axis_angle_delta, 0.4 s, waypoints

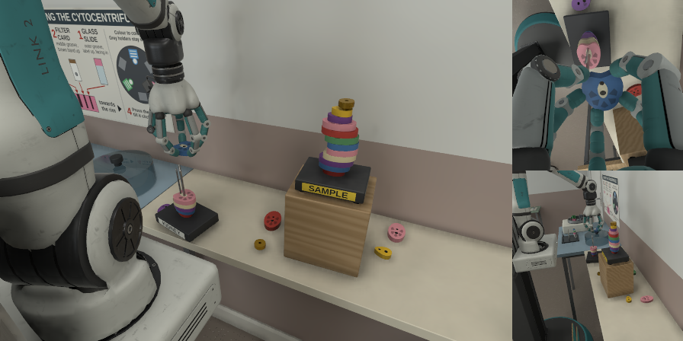R 404 142 217, 2 0 -100, 31 -95 0, 49, tips 0 -29 145, 34 -11 146, 21 28 146, -21 27 145, -21 -8 146. Camera -78 -296 523, 76 40 -51, 45 -89 -3

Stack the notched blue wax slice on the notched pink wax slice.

position: -2.2 0.8 -1.2; rotation: 0.21 0.74 -0.64 0.7; gripper: 3.5; thumb: 0.0 0.8 -0.4; index: -1.7 0.6 -0.7; middle: -1.1 -1.4 -0.6; ring: 1.0 -1.1 -0.5; little: 1.6 0.6 -0.9
